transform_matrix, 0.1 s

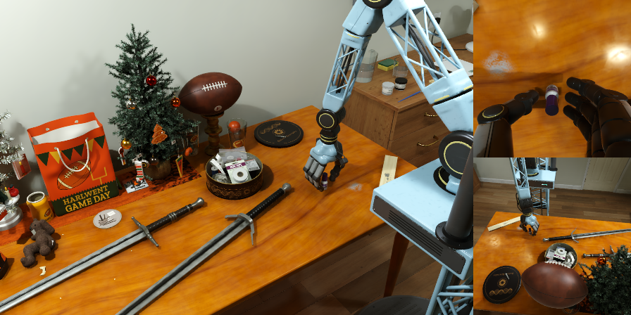R 529 70 45, 0 0 -100, 9 100 0, 48, tips 0 -37 176, 30 34 178, 0 34 178, -30 34 178. Camera -437 1012 1060, 71 -41 -57, -52 -85 -3
matrix: -0.996 0.094 -0.005 0.529 0.094 0.996 0.002 0.070 0.005 0.001 -1.000 0.045; gripper: 0.048; thumb: 0.000 -0.037 0.176; index: 0.030 0.034 0.178; middle: 0.000 0.034 0.178; ring: -0.030 0.034 0.178

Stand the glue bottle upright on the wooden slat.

matrix: -0.996 0.094 -0.002 0.529 0.094 0.996 0.002 0.071 0.002 0.001 -1.000 0.037; gripper: 0.047; thumb: 0.000 -0.036 0.176
